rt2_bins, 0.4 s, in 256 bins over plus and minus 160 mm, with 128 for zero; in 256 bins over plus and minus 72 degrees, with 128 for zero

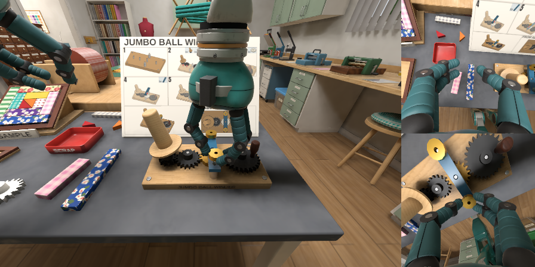R 399 -25 86, 0 0 -100, -45 -89 0, 17, tips 0 -18 146, 12 17 147, -12 15 147. L 449 245 204, 58 1 -81, 2 -100 1, 31, tips 0 24 145, 12 -24 147, -12 -24 147. Base. Head 0 32. Camera 198 0 251, 85 0 -53, 0 -100 0

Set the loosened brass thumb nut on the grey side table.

0 102 130 129 128 128 54 252 128 130 127 128 127 127 128 127 127 128 128 128 128 128 128 192 128 128 128 128 128 128 128 128 128 128 128 128 128 128
